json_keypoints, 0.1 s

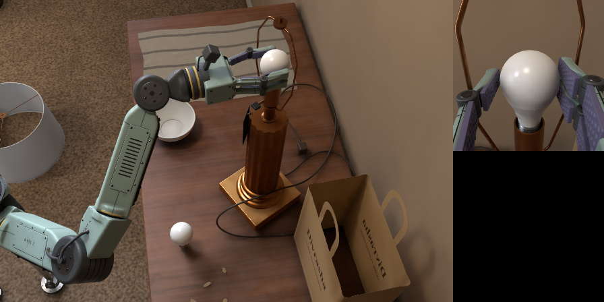R 899 39 557, 99 12 0, 12 -99 0, 62. Camera 695 -623 1338, 9 52 -85, 99 -16 0
{"arm": {"points": [780.1, 24.3, 557.1, 894.0, 80.0, 556.9, 904.2, -1.5, 557.2]}}

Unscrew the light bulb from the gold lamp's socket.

{"arm": {"points": [779.5, 22.6, 557.7, 894.0, 72.3, 557.9, 903.0, 3.8, 557.8]}}
